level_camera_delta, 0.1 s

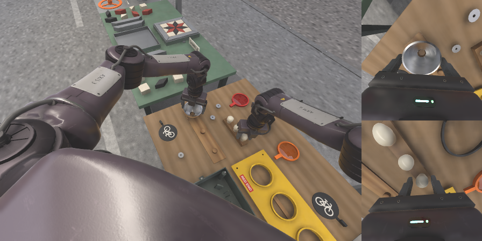R 309 698 341, -1 100 0, 100 1 -9, 48. L 63 674 494, -1 100 0, 94 0 -34, 99. Base. Camera 746, 0 85 53, 100 0 0

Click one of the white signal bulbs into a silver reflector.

R500500500500500500476 L500500500500500500495 B500500500
